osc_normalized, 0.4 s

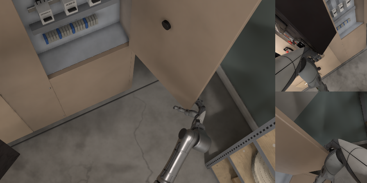R 414 -900 945, 91 22 -34, 12 -95 -29, 104, tips 9 -10 133, 25 111 135, 6 113 135, -11 114 131. L 336 -31 1219, 0 0 -100, -100 0 0, 104, tips 9 10 133, 25 -112 135, 6 -113 135, -11 -113 131. Camera 72 -379 2569, 28 -20 -94, -45 -89 5

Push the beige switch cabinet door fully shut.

[-0.129, 0.560, -0.039, -0.192, 0.066, 0.275, -1.00, 0.000, 0.000, 0.000, 0.000, 0.000, 0.000, 0.000, 0.000, 0.000, 0.000, 0.000, 0.000, 0.000, 0.002, 0.000, 0.000, 0.000, -0.001, -1.00, 0.000, 0.000, 0.000, 0.000, 0.000, 0.000, 0.000, 0.000, 0.000, 0.000, 0.000, 0.000]
